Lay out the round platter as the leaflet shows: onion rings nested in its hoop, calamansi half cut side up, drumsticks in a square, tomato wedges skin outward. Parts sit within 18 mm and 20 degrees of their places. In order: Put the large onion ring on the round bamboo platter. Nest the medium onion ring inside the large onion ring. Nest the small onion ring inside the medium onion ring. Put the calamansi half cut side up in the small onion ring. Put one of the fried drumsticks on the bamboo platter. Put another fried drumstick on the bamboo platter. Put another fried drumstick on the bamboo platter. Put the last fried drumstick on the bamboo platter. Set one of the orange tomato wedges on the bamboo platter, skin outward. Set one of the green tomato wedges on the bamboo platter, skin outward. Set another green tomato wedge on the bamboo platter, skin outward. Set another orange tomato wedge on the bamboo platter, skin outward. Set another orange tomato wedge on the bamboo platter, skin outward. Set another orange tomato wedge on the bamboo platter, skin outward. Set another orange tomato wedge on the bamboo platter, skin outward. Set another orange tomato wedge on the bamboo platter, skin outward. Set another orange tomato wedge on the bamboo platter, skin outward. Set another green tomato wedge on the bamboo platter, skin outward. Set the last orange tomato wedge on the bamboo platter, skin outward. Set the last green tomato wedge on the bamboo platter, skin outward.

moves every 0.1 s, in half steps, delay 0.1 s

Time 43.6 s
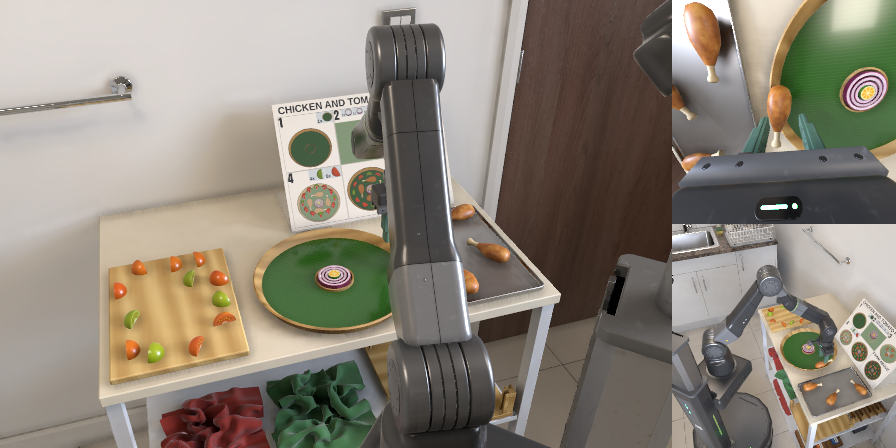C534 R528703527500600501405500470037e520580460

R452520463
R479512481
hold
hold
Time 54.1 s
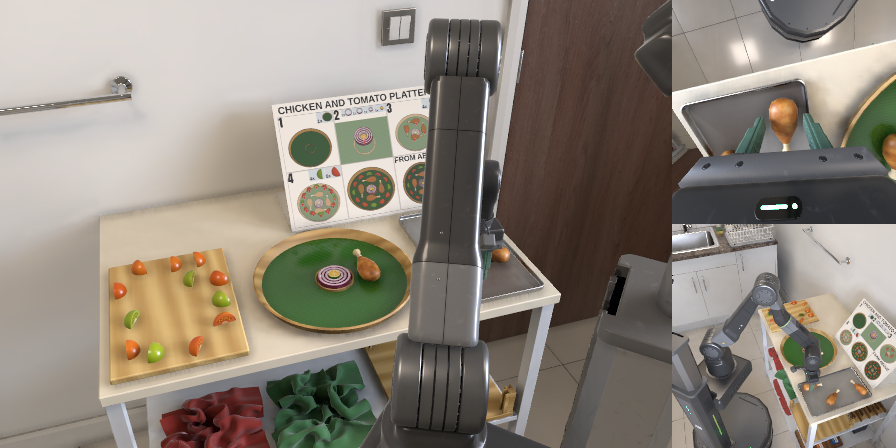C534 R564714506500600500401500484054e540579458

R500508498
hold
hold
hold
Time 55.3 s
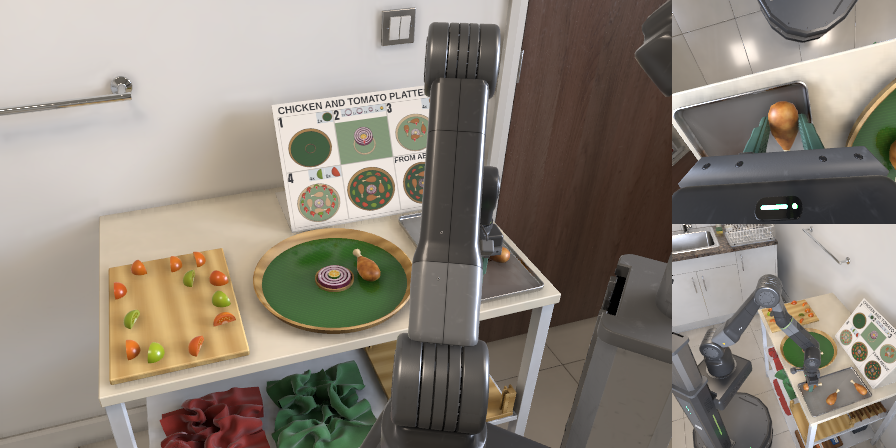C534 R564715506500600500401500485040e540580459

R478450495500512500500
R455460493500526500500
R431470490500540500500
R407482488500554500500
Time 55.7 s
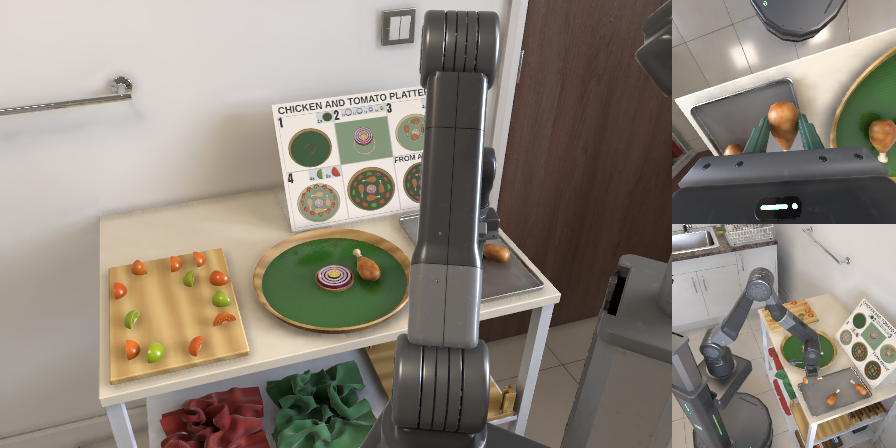C534 R559705505500600500400500494040e537573452

R391490485500564500500
R383498483500570502500
R381498483500572502500
R383498483500572502500
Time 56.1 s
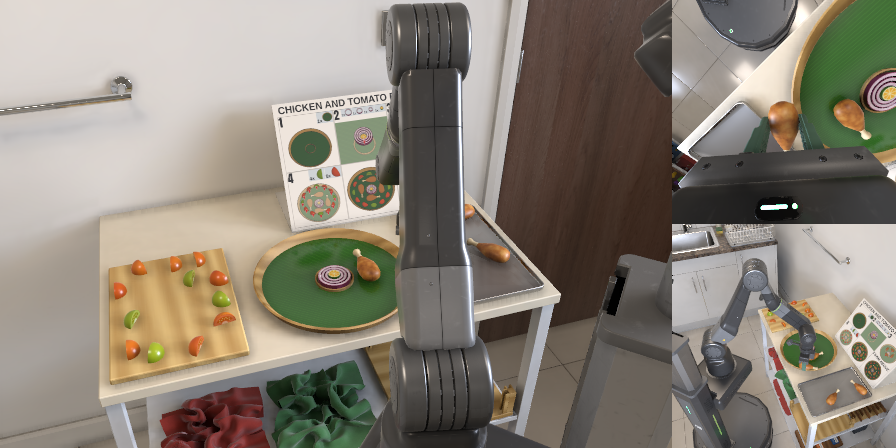C534 R538703502501600500408500538040e525570447

R383500483500570502500
R393506484500564502500
R405512486500556500500
R423518489500546500500
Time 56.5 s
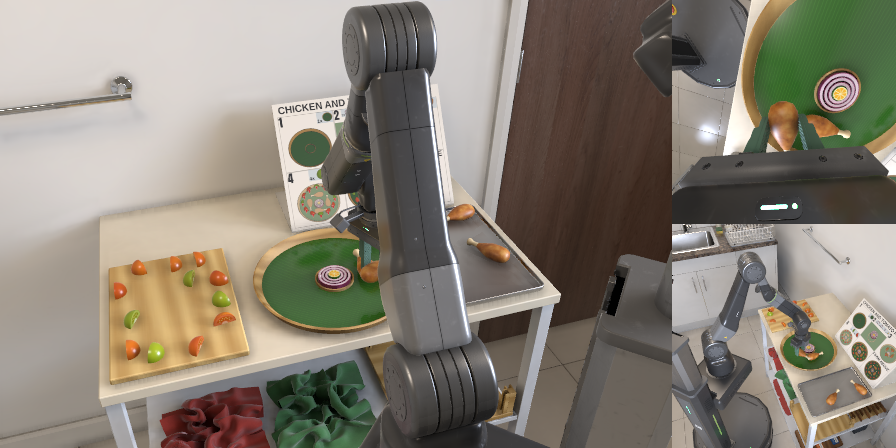C534 R513703498500600500438500578040e513569444

R441524492502536502500
R460522494502526502500
R476516493500516502500
R488508497500508500500
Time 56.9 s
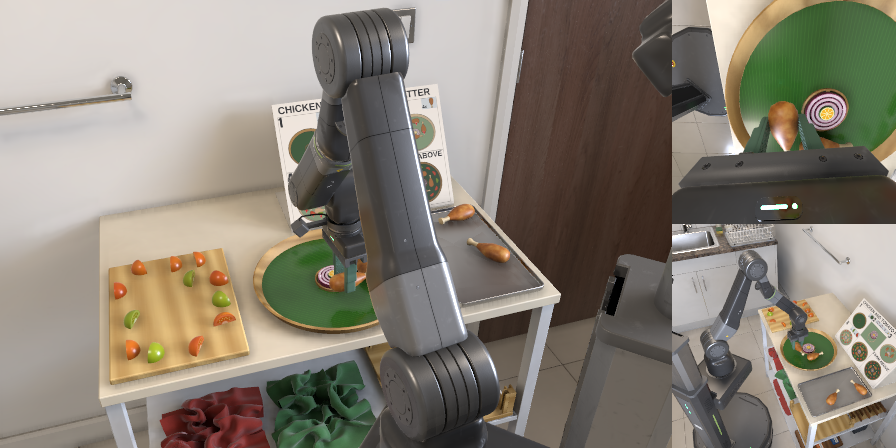C534 R500708496500600500462500592040e505572445

R494502496500504500500
hold
hold
hold
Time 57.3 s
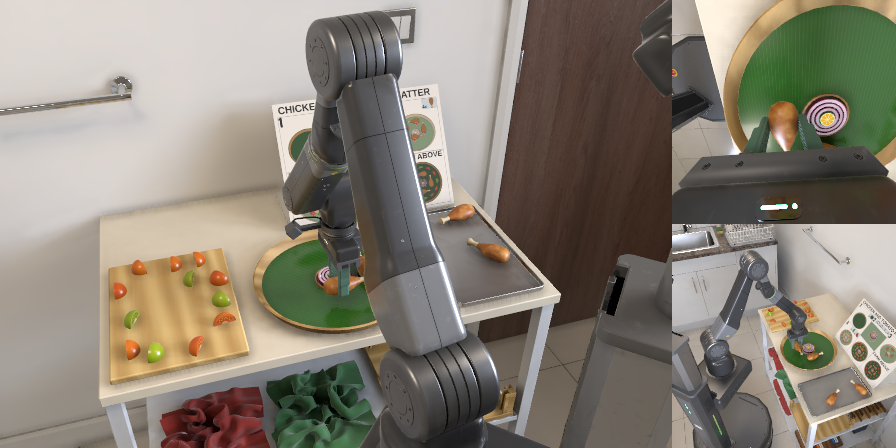C534 R498709496500600500466500594040e503573445

hold
hold
R502498498
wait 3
R500510498
R500522498
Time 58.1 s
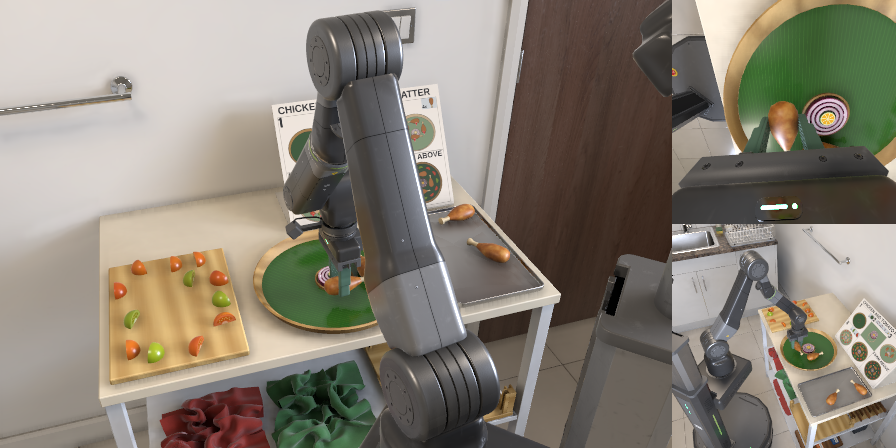C534 R498709496500600500466500594040e504573445

R500530498
R502528498500500500510
R502518496
R500508498
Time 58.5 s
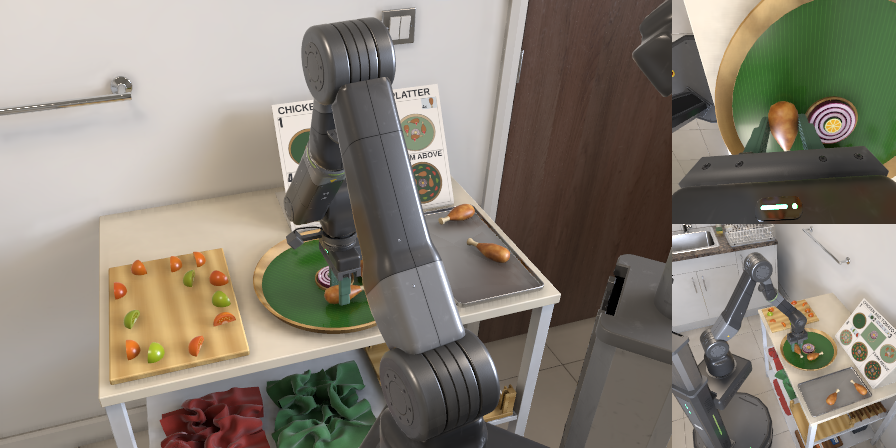C534 R498715496500600500466500594040e502576449

R500500498
hold
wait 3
R500476498
R502456498
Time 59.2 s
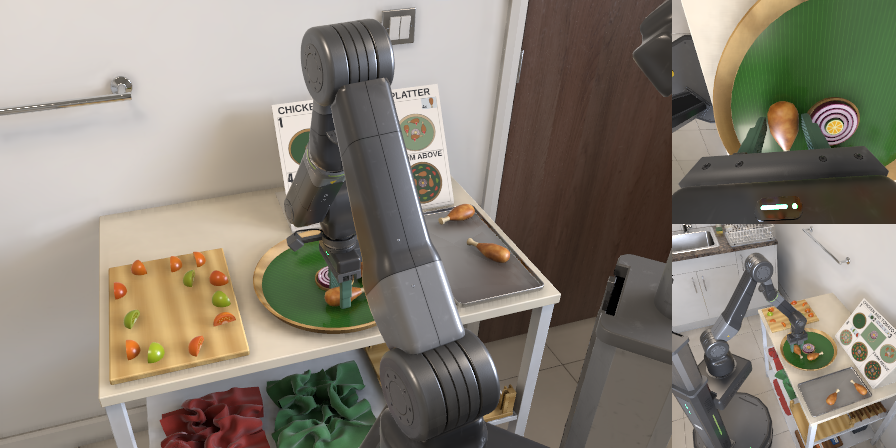C534 R498716496500600500466500594050e501577450

R510454501502504500500
R524466507502508500504
R549476517500516500500
R574482528500524500500
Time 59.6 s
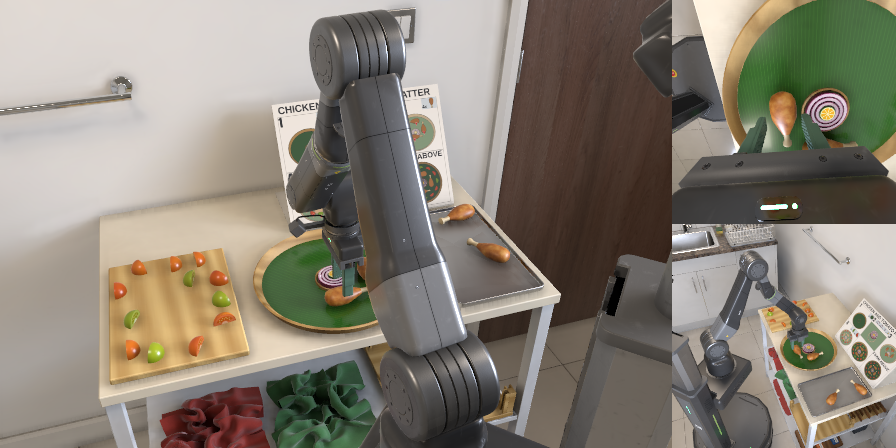C534 R501708497500600501469500595050e505572445

R600490538500534500500
R621494545500542500500
R629498548500546500500
R631498548500546500500
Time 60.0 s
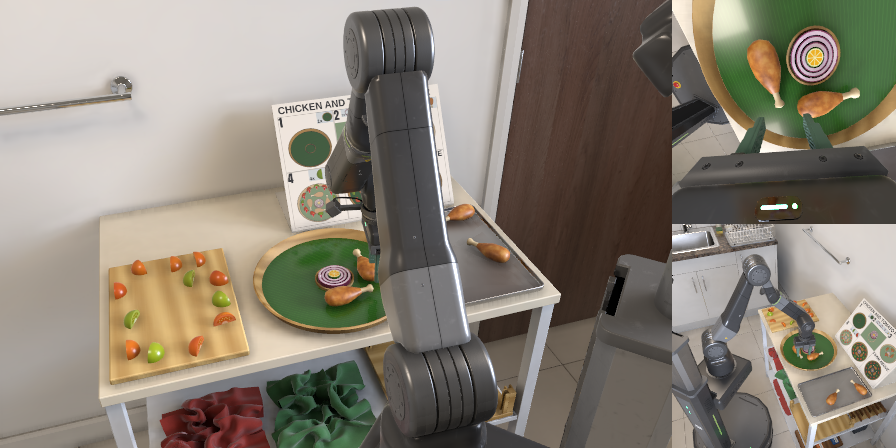C534 R521705505500600500492500600054e516573449

R631500548500546498500
R631500548500544498500
R629498548502544498500
R627498548502544498500
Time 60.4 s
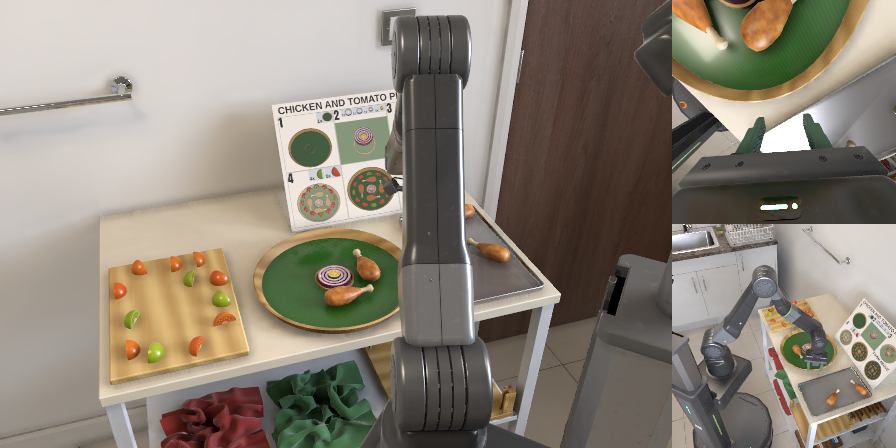C534 R548705516499600500525501597054e531577457

R619500545500542500500
R605504540500536500500
R584506531502528498500
R563506522502522498500
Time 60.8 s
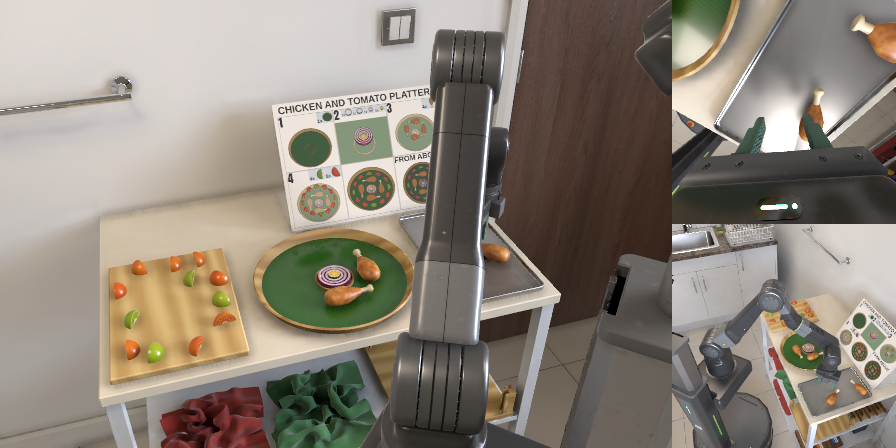C534 R574706526499600500553501585054e545585464

R543504515500516498500
R527504510500510500500
R512502505
R506500502500502500500
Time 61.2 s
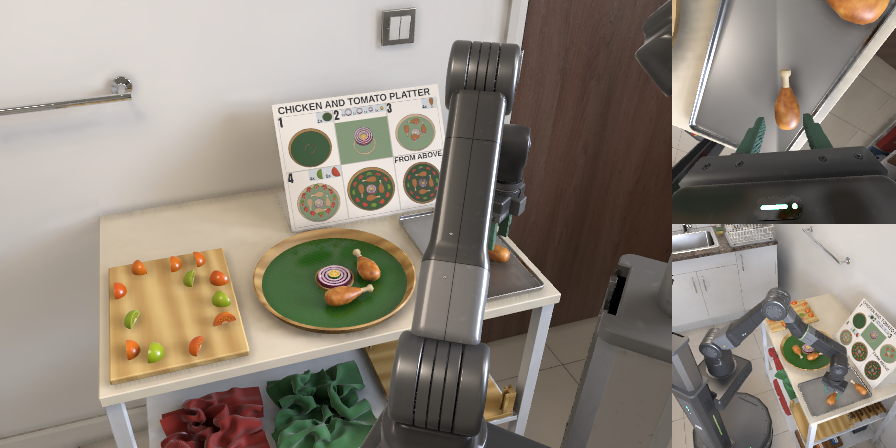C534 R584707531499600500564500577054e550589467

hold
hold
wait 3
R496500498
hold
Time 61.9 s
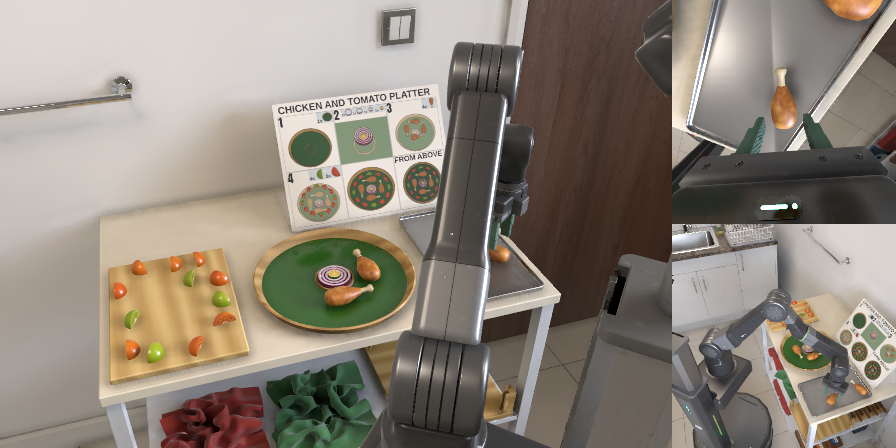C534 R585707531499600500564501577054e551590468

hold
hold
R498518498502502498500
R498536498502504498500
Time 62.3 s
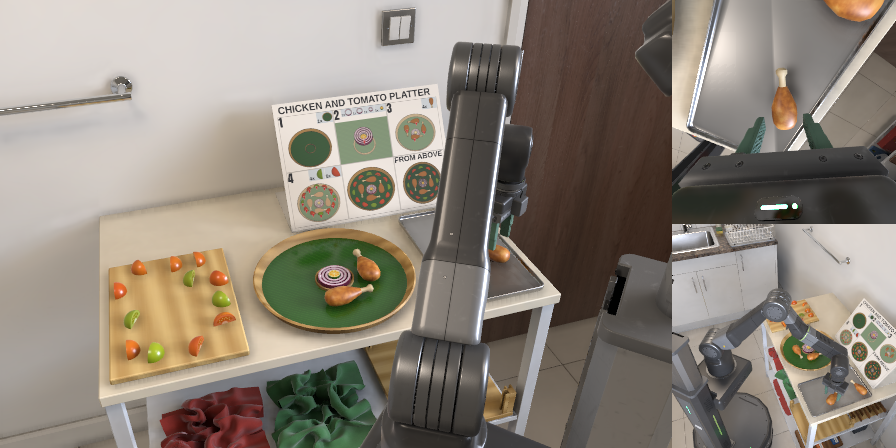C534 R585708531500600500564500577054e551590468

R498540498
R498530500500500500483
R498520498
R500508500
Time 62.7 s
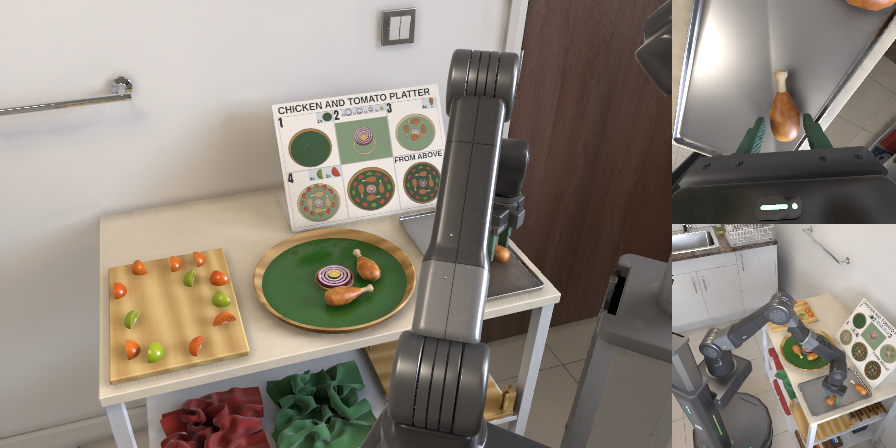C534 R584716531500600500565500576054e551594471

R500502498
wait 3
R500500498500500500496
hold
hold
R498478498
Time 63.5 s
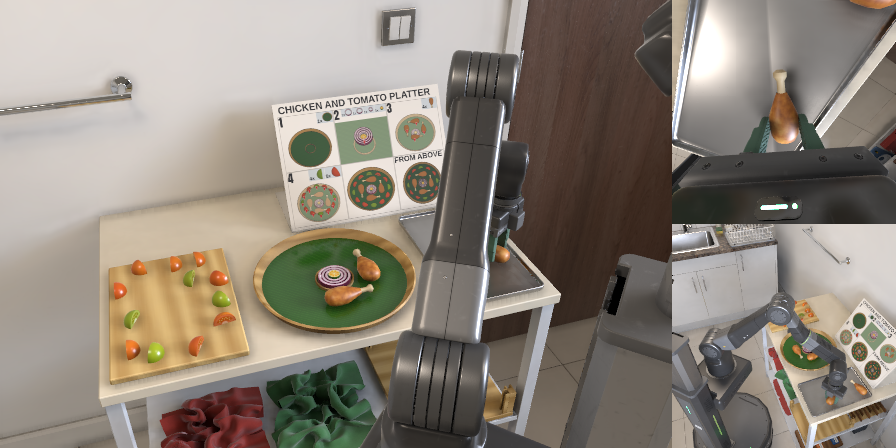C534 R584716531500600500565500576040e551594471

R496456498
R488446499500498500500
R474450500500492500500
R448458501500482500500
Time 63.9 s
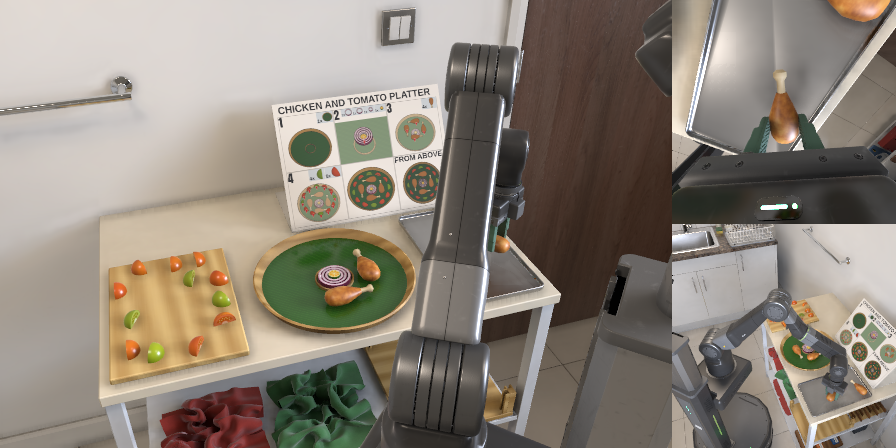C534 R583708531500600500564500577040e550590468

R422468501500474500500
R394480502500466500500
R374490504500458500500
R362498502500454500500
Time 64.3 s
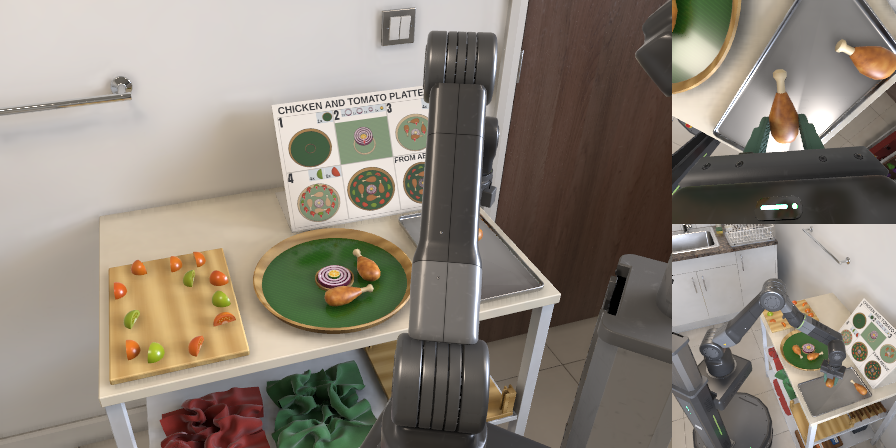C534 R564702531500600500546499589040e541585464

R362500502500454502500
R364498504500454502500
R364498502500456500500
R362498502500456500500
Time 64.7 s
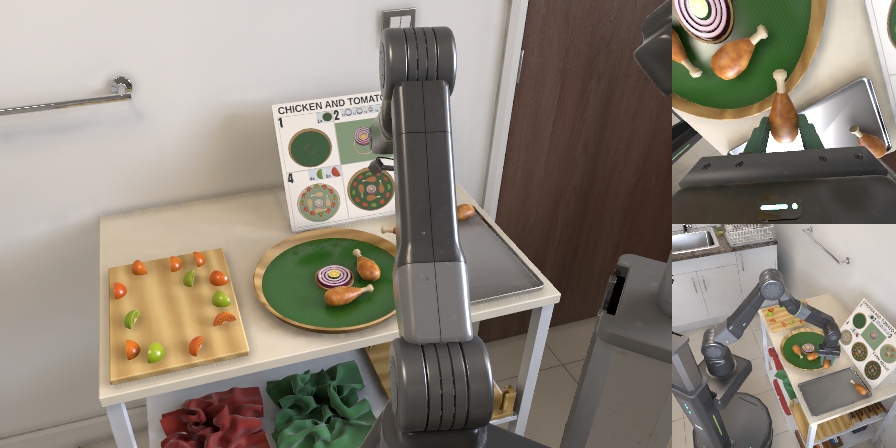C534 R535702532500600500514500599040e526582463

R364500502500456502500
R376504503500458502500
R392510503500462500500
R414518501500470500500
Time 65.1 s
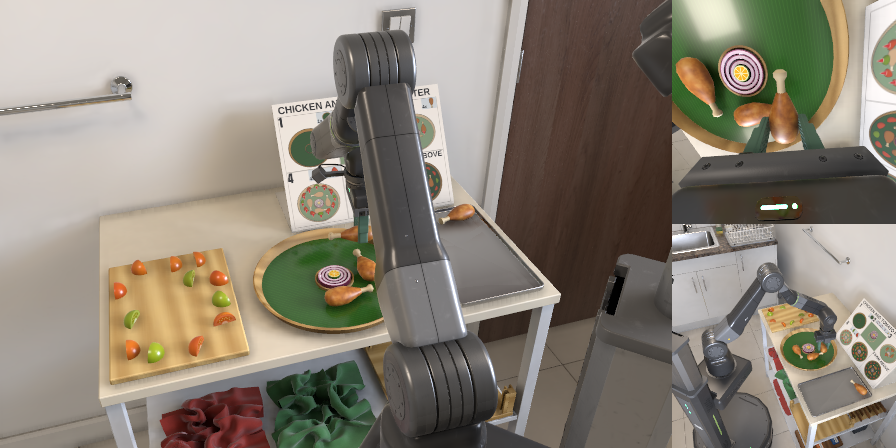C534 R507703532500600500482500598040e511584462

R434522500500478502500
R456520499500486502500
R470514498500490502500
R484508499500494500500
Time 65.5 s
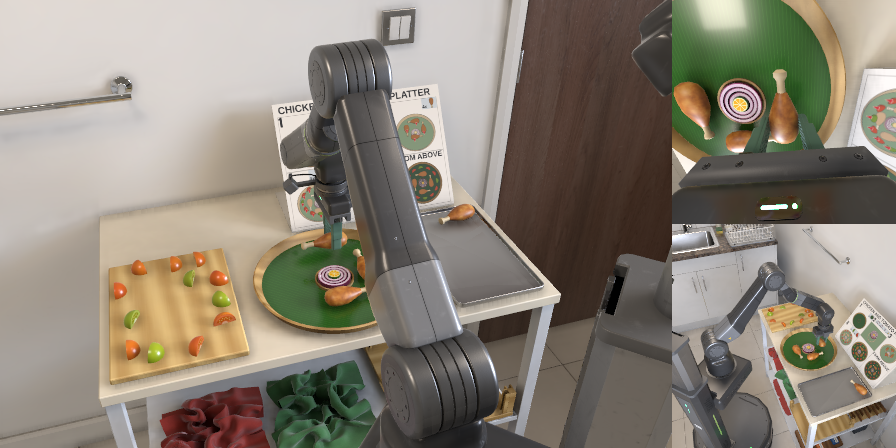C534 R494708533500600500468500595040e503587463

R494502498
hold
hold
R500498498
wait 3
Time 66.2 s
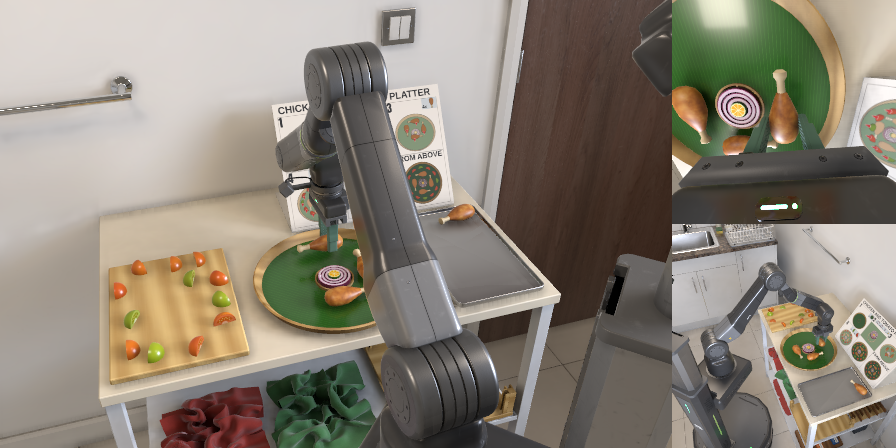C534 R492709533500600500466500594040e501589464

R504498498
hold
hold
R502496496
hold
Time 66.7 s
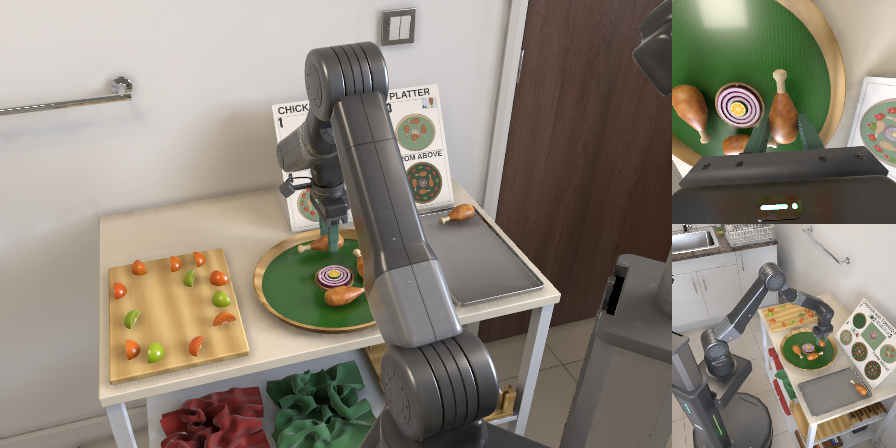C534 R493709533500600500466500594040e501589464

hold
R500510498
R500522498
R500530498
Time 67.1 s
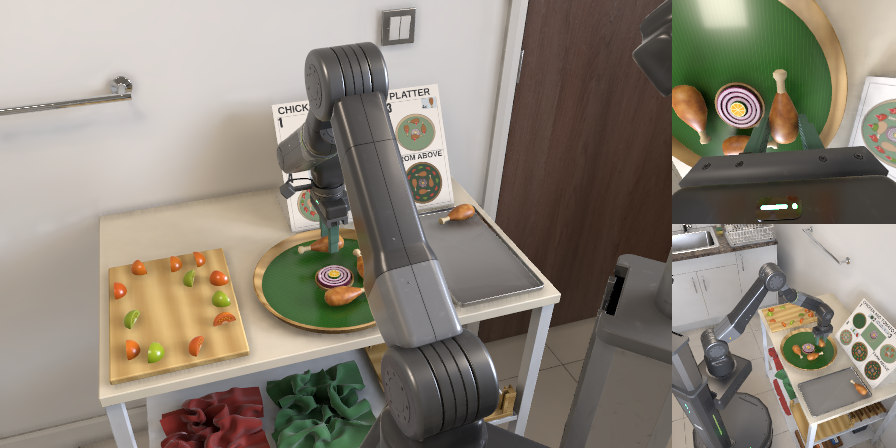C534 R493711532500600500466500594040e501589464

R500528498500500500510
R500518496
R500506498
hold
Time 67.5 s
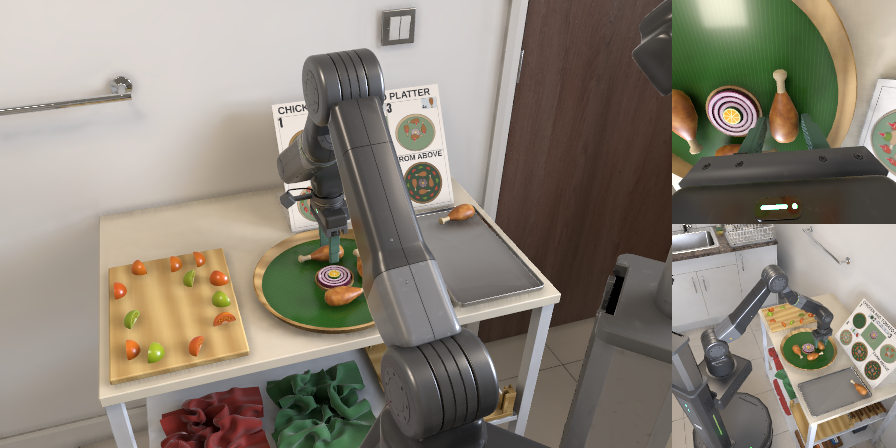C534 R493716532500600500466500594050e500592467

hold
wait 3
R500476498
R502456498
R510454501502498502500
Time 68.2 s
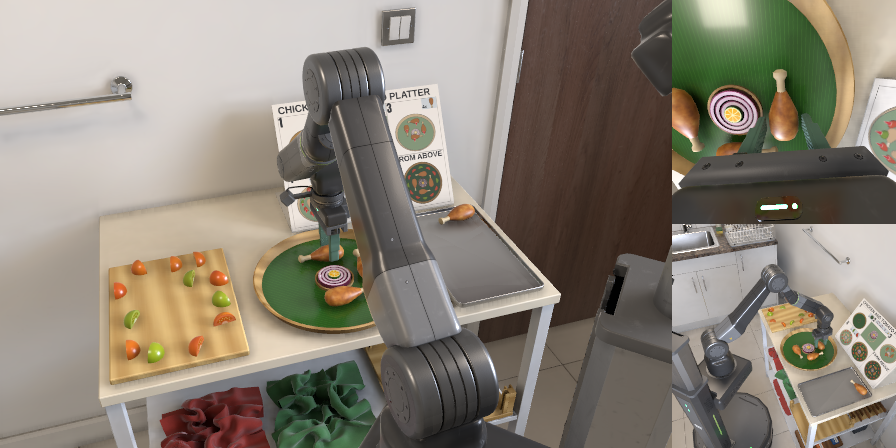C534 R493713533500600500466500594050e500591466

R525466509
R547476519500496500500
R568480530500494500500
R593488542500492500500
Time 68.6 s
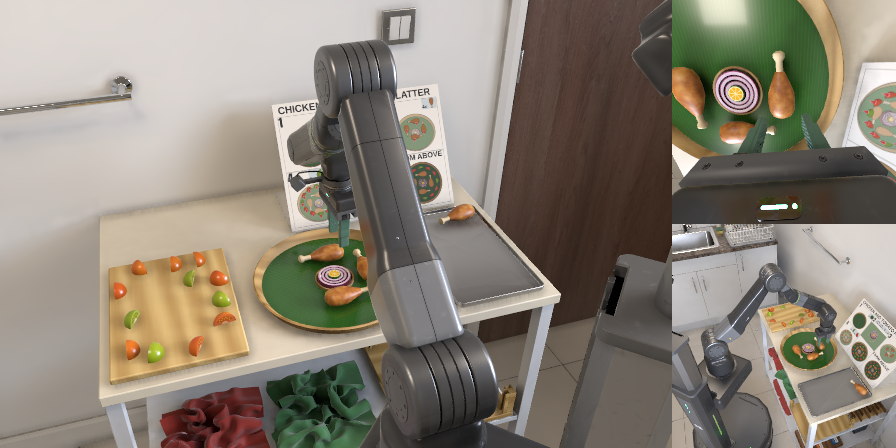C534 R500706536500600500464500593050e504588464

R613494551500492500500
R622498557500490500500
R622500555500490498500
R622498555500490498500
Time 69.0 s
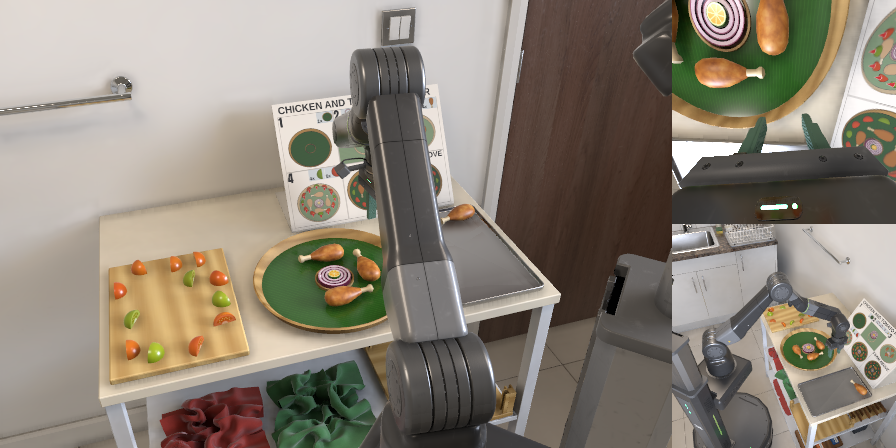C534 R523705548499600500457500590050e516592471

R622498555502490500500
R622498557502490500500
R618498555500490498500
R609500550500492498500
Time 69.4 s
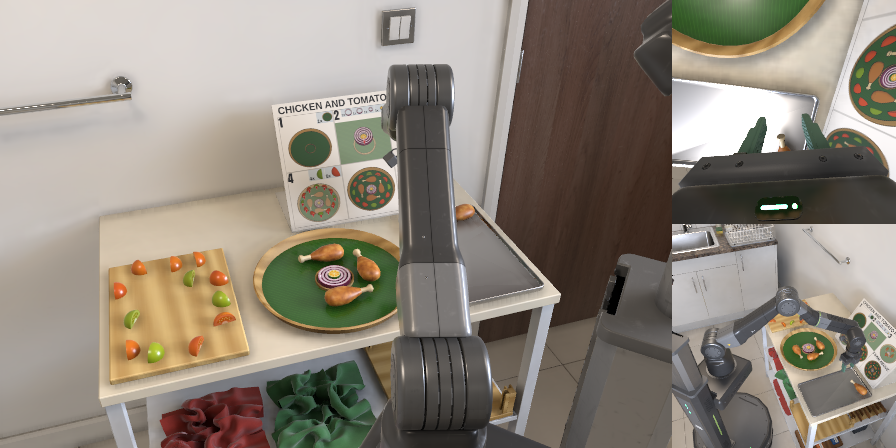C534 R549705561500600500451500587050e530602479

R597504544502492500500
R578506535502494500500
R560506526500496500500
R539504518
